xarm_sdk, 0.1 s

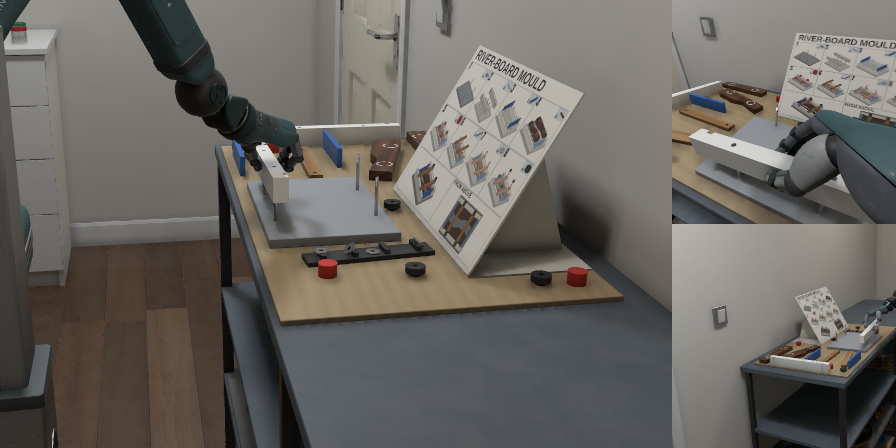R 451 -456 971, 59 -3 -81, 1 -100 4, 19, tips 17 28 124, 21 62 126, 4 62 124. Base. Camera -1050 -241 1405, 92 -20 -34, -21 -98 2
arm.set_servo_cartesian([451.1, -455.7, 970.9, 177.1, -35.9, 2.2])
arm.set_gripper_position(168)
arm.move_thumb(16.7, 28.1, 124.3)
arm.move_index(21.1, 62.3, 125.5)
arm.move_middle(4.3, 61.9, 124.4)
base.move(0.0, 0.0, 0.0)

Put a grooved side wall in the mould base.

arm.set_servo_cartesian([450.1, -455.2, 963.9, 177.5, -35.4, 1.9])
arm.set_gripper_position(39)
arm.move_thumb(12.7, 41.1, 121.3)
arm.move_index(20.2, 53.6, 122.3)
arm.move_middle(4.6, 56.6, 122.3)
base.move(0.1, 0.0, 0.0)
